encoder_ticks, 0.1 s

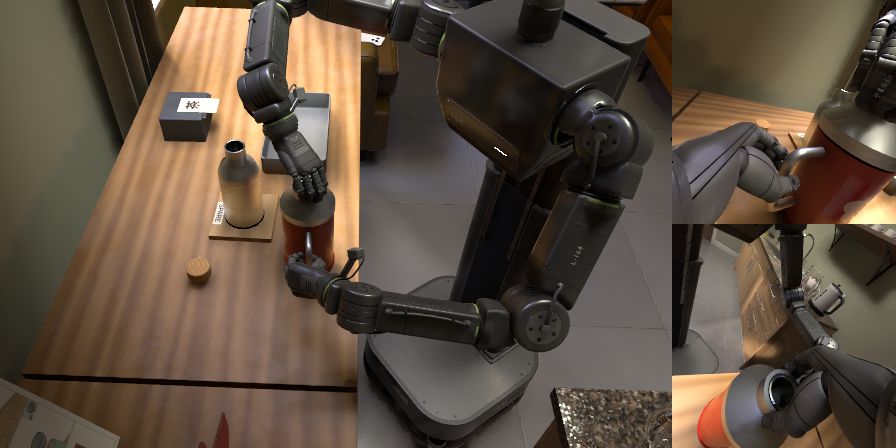R joints 103 54 -108 111 124 -57 -55, 430 -129 219, 1 -2 -100, -17 99 -2, 48, tips 14 11 104, 18 72 105, 3 72 105, -11 64 102, -23 67 92. L joints 32 19 -41 86 89 -56 11, 478 -55 112, -50 -71 -50, -82 58 0, 12, tips 13 -27 104, 18 -52 105, 3 -51 105, -11 -52 102, -23 -54 91. Torso joints 763. Base. Camera 824 533 964, -39 -55 -74, -83 56 2
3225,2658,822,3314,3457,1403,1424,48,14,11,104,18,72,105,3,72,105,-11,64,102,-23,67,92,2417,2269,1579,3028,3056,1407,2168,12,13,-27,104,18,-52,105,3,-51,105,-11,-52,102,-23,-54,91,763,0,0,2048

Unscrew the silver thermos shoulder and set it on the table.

3188,2533,850,3157,3571,1159,1035,33,16,54,87,17,45,100,4,56,102,-11,61,101,-23,67,92,2418,2270,1580,3029,3057,1406,2170,12,12,-27,105,18,-51,105,3,-52,105,-11,-52,102,-24,-53,91,762,0,0,2048
